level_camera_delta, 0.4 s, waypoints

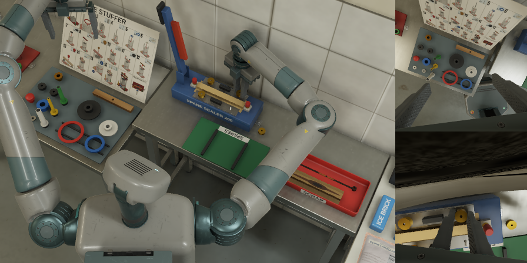R 129 1543 1146, 0 100 0, 68 0 -73, 24. L -416 1255 1168, 0 100 0, 100 0 1, 128. Base. Camera 2447, -1 85 53, 100 2 0

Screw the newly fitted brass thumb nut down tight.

R499500500500620500492 L500500500500500500500 B500500500
